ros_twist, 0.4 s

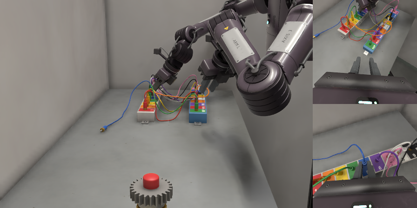R 536 -303 67, 60 -17 -79, -27 -96 0, 13. L 323 -16 151, 30 -54 -79, -87 -49 0, 26. Base. Camera 379 1154 437, 9 -96 -28, -100 -9 -1

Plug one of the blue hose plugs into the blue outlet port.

right_twist: {linear: {x: 0.000, y: 0.000, z: -0.001}, angular: {x: 0.00, y: 0.00, z: 0.00}}
right_gripper: {position: 0.000}
left_twist: {linear: {x: 0.001, y: 0.000, z: 0.000}, angular: {x: 0.00, y: 0.00, z: 0.00}}
left_gripper: {position: 0.026}
cmd_vel: {linear: {x: 0.000, y: 0.000}, angular: {z: 0.000}}
